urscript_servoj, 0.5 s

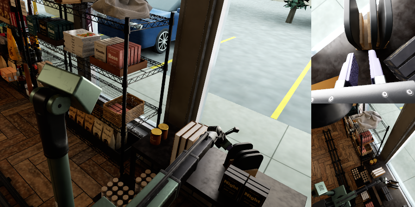R joints -1 155 155 -29 -53 -137, 871 -52 136, 61 -37 -70, -52 -85 0, 23. Torso joints 669. Base. Camera -268 -270 1007, 71 48 -51, 61 -79 10
servoj([-0.0228, 0.155, 0.155, -0.5028, -0.9249, -2.3949])
rq_move(193)
set_torso([0.669])
set_base([0.000, 0.000, 0.0000])

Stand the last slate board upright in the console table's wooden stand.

servoj([-0.0254, 0.151, 0.151, -0.5000, -0.9236, -2.4002])
set_base([0.000, 0.000, 0.0001])
